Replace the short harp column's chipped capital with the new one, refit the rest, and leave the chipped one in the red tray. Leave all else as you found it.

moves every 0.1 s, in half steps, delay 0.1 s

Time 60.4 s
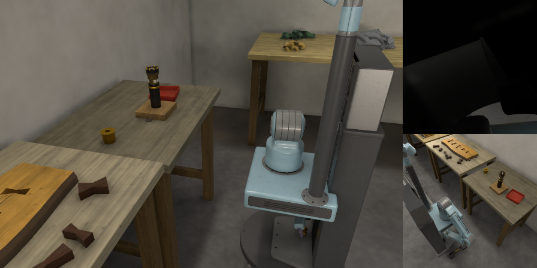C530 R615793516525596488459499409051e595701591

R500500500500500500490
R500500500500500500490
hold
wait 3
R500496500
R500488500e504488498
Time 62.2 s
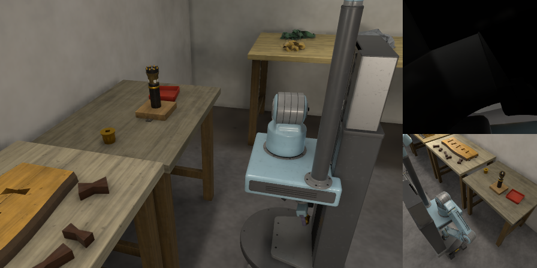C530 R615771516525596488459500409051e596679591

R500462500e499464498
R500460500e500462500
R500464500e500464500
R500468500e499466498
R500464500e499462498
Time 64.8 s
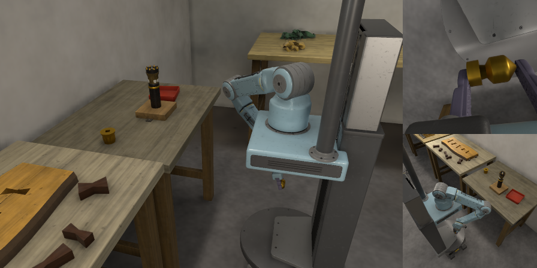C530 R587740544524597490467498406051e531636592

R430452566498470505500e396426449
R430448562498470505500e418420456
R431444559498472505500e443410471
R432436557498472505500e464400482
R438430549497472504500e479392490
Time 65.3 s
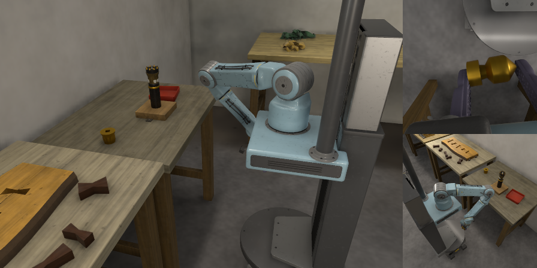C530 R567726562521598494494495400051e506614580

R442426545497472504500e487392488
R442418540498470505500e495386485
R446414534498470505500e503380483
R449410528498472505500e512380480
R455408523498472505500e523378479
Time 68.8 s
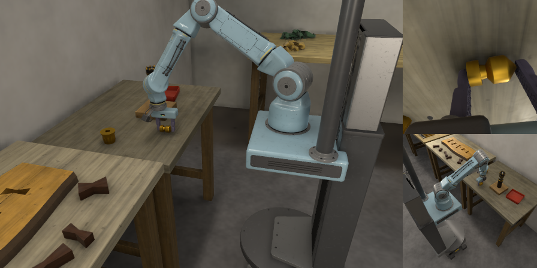C530 R451660536500600500597500477051e501547552

hold
R500500500
R500504500
R500510500
R500510500
R500500500
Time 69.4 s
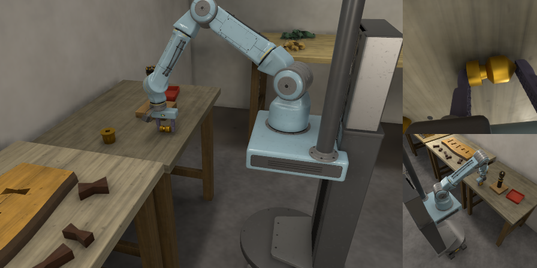C530 R451660536500600500597500477051e501547553

hold
hold
hold
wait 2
R500500500500500500510
hold
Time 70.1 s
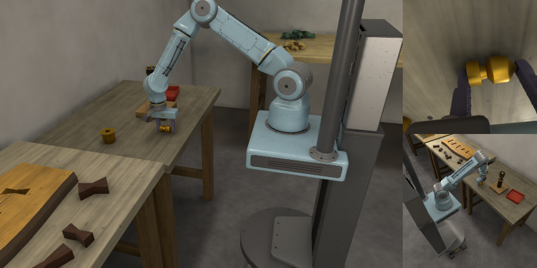C530 R451660536500600500597500477051e501547553

hold
hold
hold
hold
R496488502
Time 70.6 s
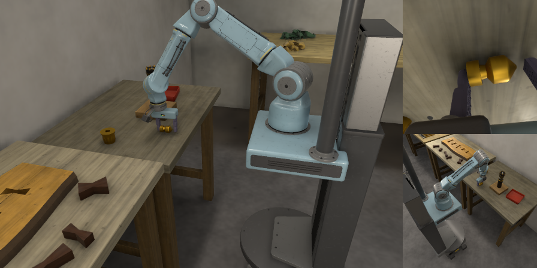C530 R451660536500600500597500477061e501547553

R492476502500498500500
R495468503501494502500
R498466501504486503500
R502472499513466507500
R505482497520446512500
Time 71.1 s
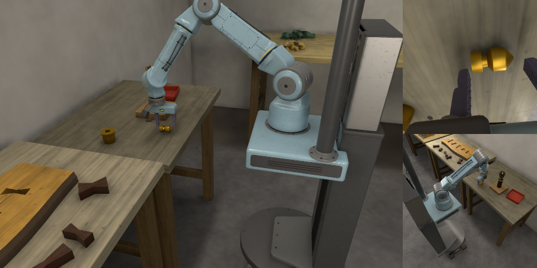C530 R450654536499600501598502482061e504544553

R508490494522436513500
R510492493523436515500
R512496492522442513500
R511500490520444512500e502472454
R509500491520446512500e501478462
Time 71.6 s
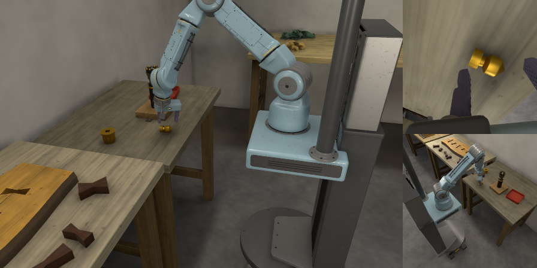C530 R452651535481597516592511538061e506536545

R509500491519450511500e505492497
R510502493519450511481e510508533
R510504493520444512500e511514544
R508502489522438516500e511514544
R509500487522438516500e510516542
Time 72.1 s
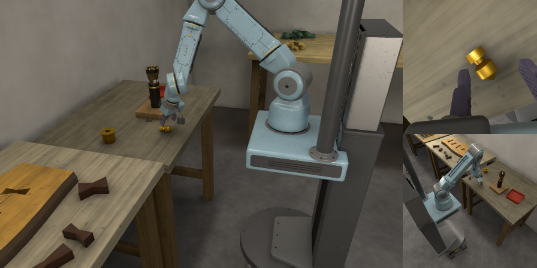C530 R455651533462591519560509580050e508534546

R507502487520444512500e508518538
R505502493512466510500e504512525
Re501506511
R499500498500498500500
hold
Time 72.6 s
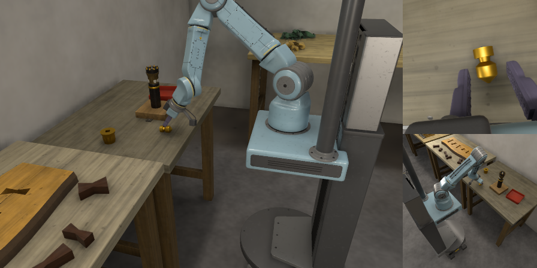C530 R456652530447584513524500597042e510538554

R500500500
hold
hold
R500512500
R501524502
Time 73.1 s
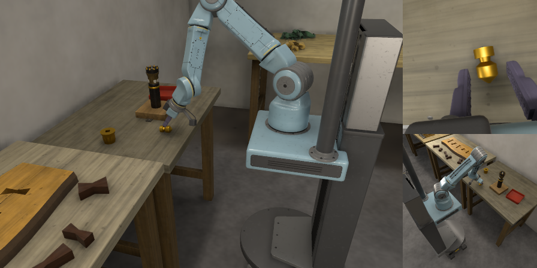C530 R456652530447584513524500597042e510537553

R499534503
R500536504
R501530506
R503518510
R503508505
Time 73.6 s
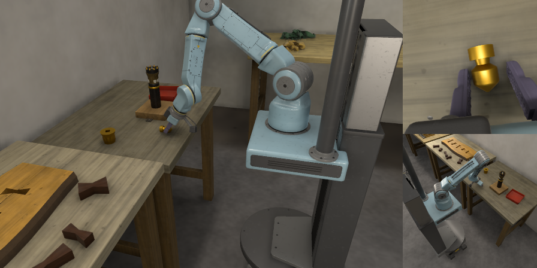C530 R457660531447584512524500597042e505545557

hold
hold
R500500500500500500491
hold
hold
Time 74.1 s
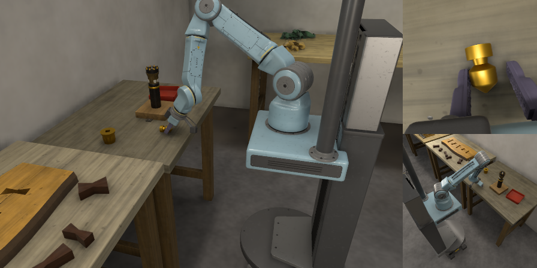C530 R457661532447584512524500597039e505546558

hold
R500500500500500500467
hold
hold
hold
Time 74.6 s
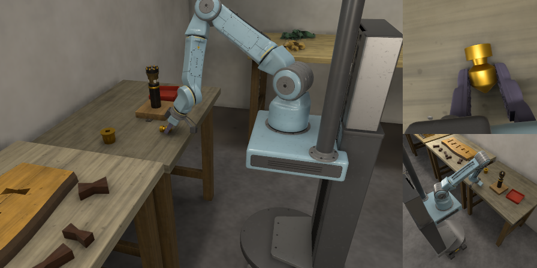C530 R457661532447584512524500597029e505546558

hold
hold
R500490500e507492501
R502482499e512484501
R502476499493500499500
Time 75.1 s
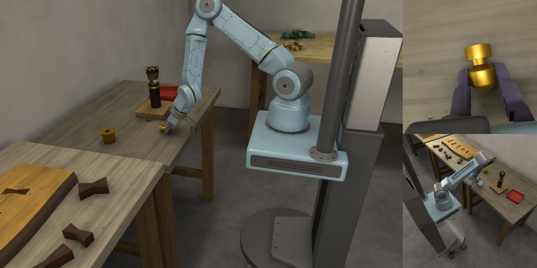C530 R457659532447584512524500597028e506546558

R503474496486500494500
R505472497479498486500
R506476495478498480500
R507484496482498478500
R506494495487496478500
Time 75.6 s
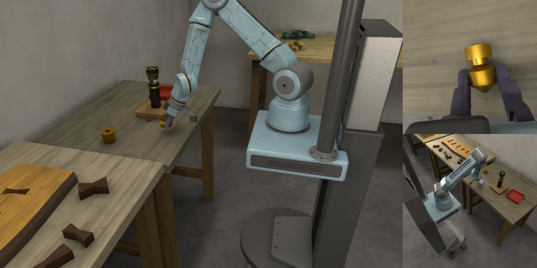C530 R458653531457591499524513596028e512537556

R504498496489496479500
R503500496491496482500
R502496499495498485500e471486389
R500494500495498487500
R501494497495498487500
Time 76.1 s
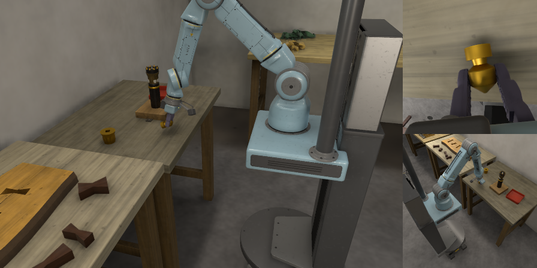C530 R459652530474596489523517596028e506529531

R505498502495498482500
R506496499494496474500
R508494498495494467500
R508494498495494464500
R508494498495494464500
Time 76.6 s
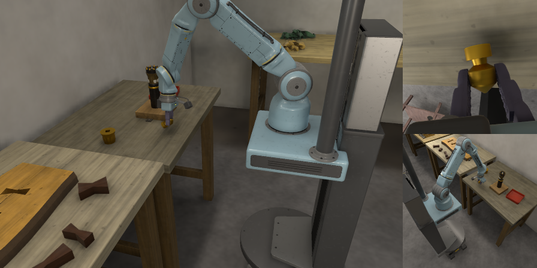C530 R460651530497599483524517596028e500532514

R509494500496494466500
R507494501496494466500e472534480
R504494498496496466500
R502496499498496465500
R501498502498496465500
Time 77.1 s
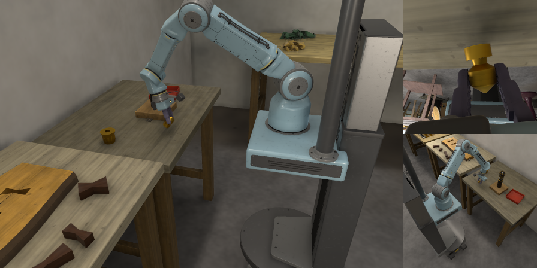C530 R462649529529594481524512596028e493540507

R501500502497496463500
R502502499498498465500
R502502499498498465500
R503502501498498465500
R503504501498498465500
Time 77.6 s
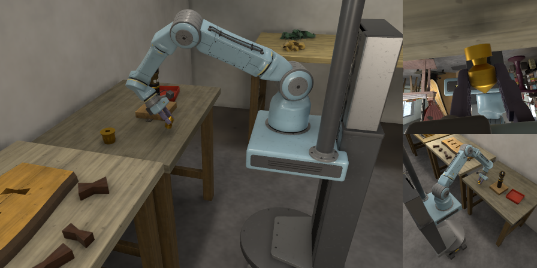C530 R462649530559579481524505597028e485553508

R504508498498500465500
R502512499497500468500
R503514501498500474500
R503512501498500483500
hold
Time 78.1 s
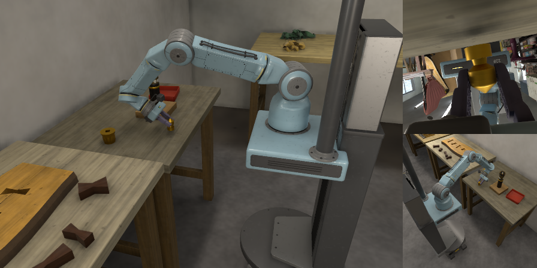C530 R463652530579558480524500597028e479569512

hold
R500498500500500500500
hold
hold
R500510500
R500518500
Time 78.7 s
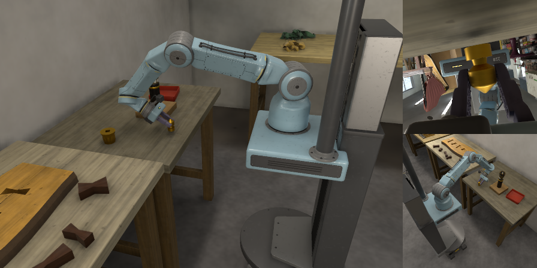C530 R463653530580557480524500597028e478571513

R500518500
R500512500
R500508500
hold
hold
R500500500
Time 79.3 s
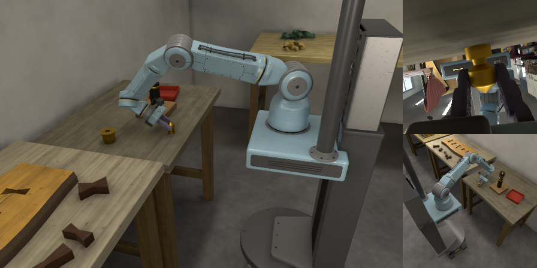C530 R463655530580557480524499597028e478573513

hold
hold
hold
R500500500500500500513
hold
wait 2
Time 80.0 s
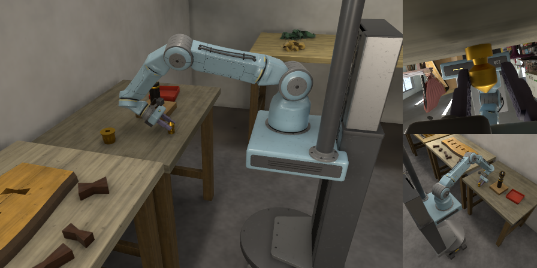C530 R463655530580557480524500597041e478573513

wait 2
R500492496
R498482492
R498460492501500502500
R498440496503500505500
R496422502505502518500
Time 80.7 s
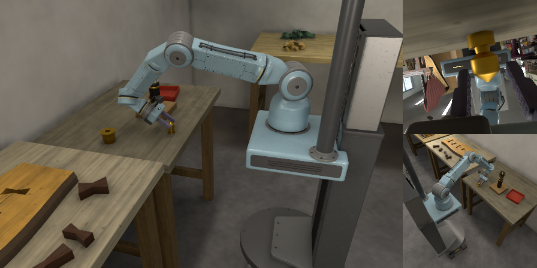C530 R463651528579558480524500597042e479569512

R496412504508502529500
R493404508511504535500
R491404509510504533528e556404478
R488406515510502533500
R488406520511504535500
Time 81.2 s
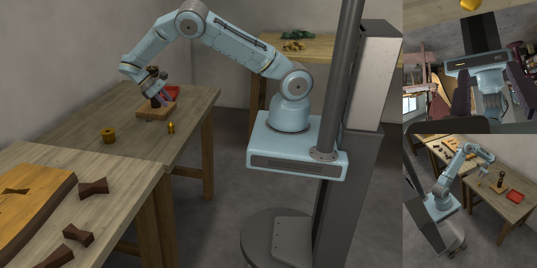C530 R461627530561577484527499596042e491543508

R483406529511504535500
R481412539510504533500
R472424552510504533500
R468438565510502533500
R464462579510502533500
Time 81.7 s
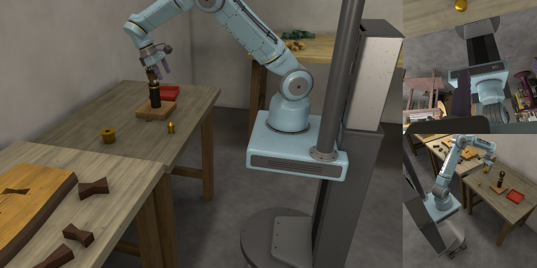C530 R456602539533594490531499595070e506525509

R457484589510504533500
R453498593510504533500
R451506594509504531500
R456514587505502518500
R462520580
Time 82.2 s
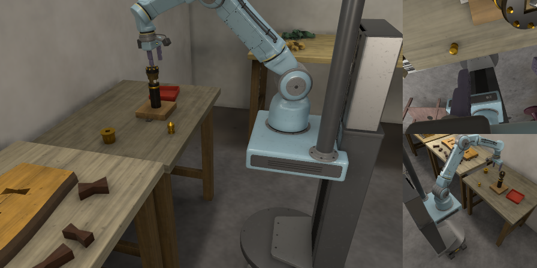C530 R445597563503600499534500594070e508525519

R474526556e465542533
R488524529e479526515
R494516510
hold
hold
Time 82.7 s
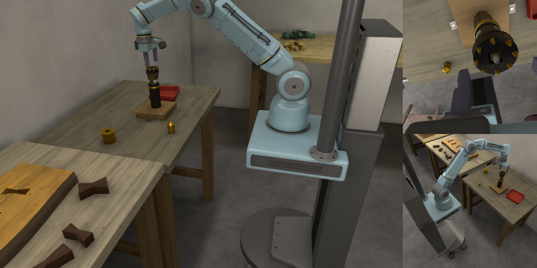C530 R439603576501600499534500594070e501534527

hold
R500510500
R500520500
R502530499
R503534501
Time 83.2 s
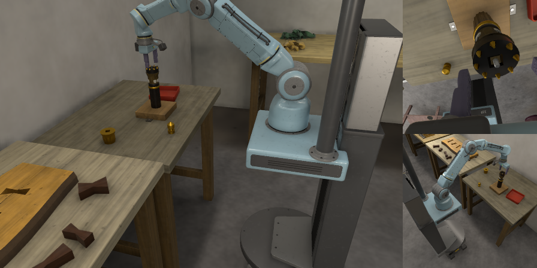C530 R439605576500600500534500594070e500534527

R502526504
R503516505
R503508505
hold
hold
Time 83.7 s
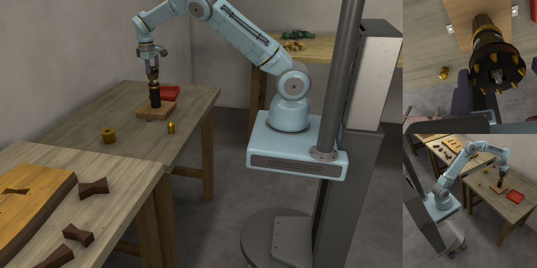C530 R439611577500600500534500594070e499536528

R500498500500500500491
hold
R500500500
hold
R499500498500500500460
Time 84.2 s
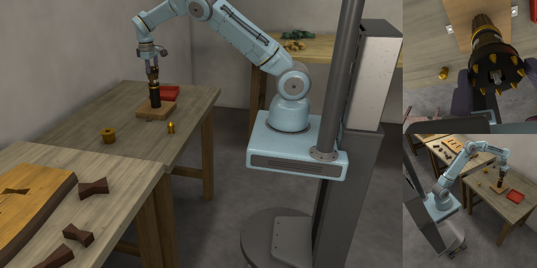C530 R439610577500600500534500594061e499536528

R500500500500500500460
R500500500500500500490
R499500498500500500490
R499500498500500500490
hold
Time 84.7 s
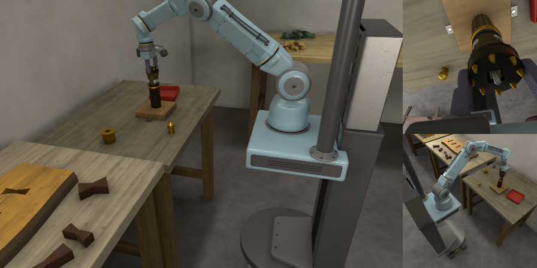C530 R439611577500600500534500594056e499536528

hold
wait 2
R499484498
R499466498
R502454499
R506452499
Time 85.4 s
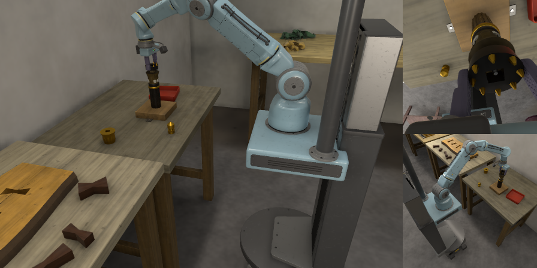C530 R439606577500600500534500594056e500535528

R526458503
R551468503
R573488503
R589510502
R587540503
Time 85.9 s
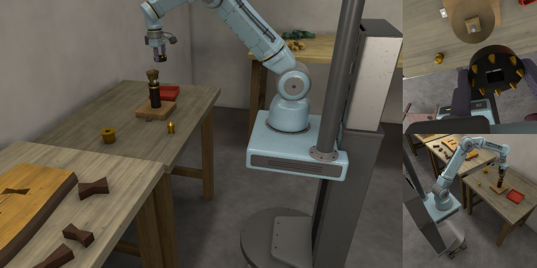C530 R452598577500600500534500594056e509525526

R574566505e520484495
R555588503e498504501
R543596501
R532602502
R521604501
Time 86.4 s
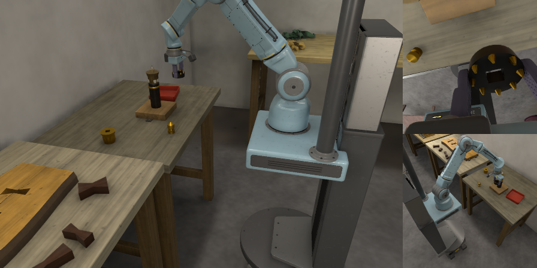C530 R469620578500600499534500594056e513522526

R515608499
R511604499
R507602501
R503590501
R502566499
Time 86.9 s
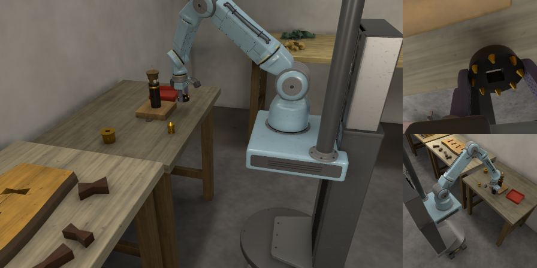C530 R472651578501600500534500594056e501537536

R502544499e481528512
R500522500e488514504
Re497504499
hold
R500500500
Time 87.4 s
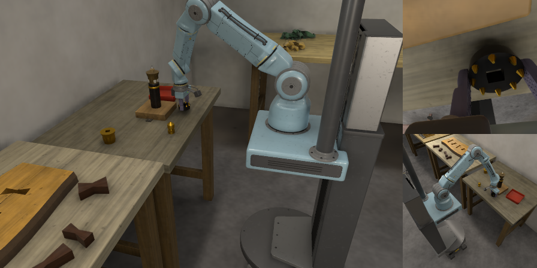C530 R472657578500600500534500594056e499541538

R500502500
R500512500
R500522500
R500522500
R500516500
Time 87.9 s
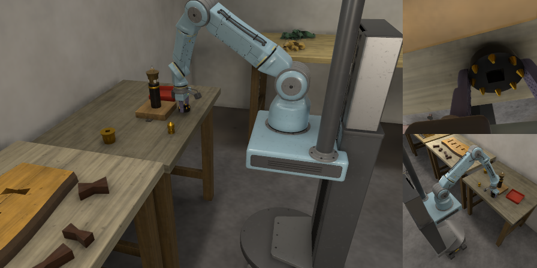C530 R472660578501600500534500594056e498542539

hold
hold
R500504500500500500514
hold
hold
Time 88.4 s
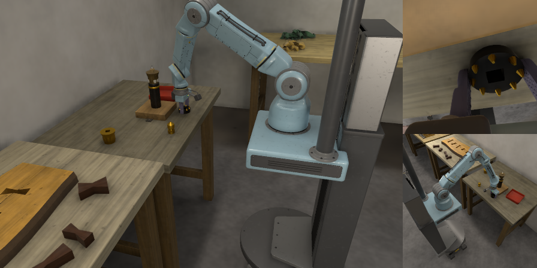C530 R472661578500600500534500594058e497543540

hold
hold
hold
R500486496
R498468492
R496442493
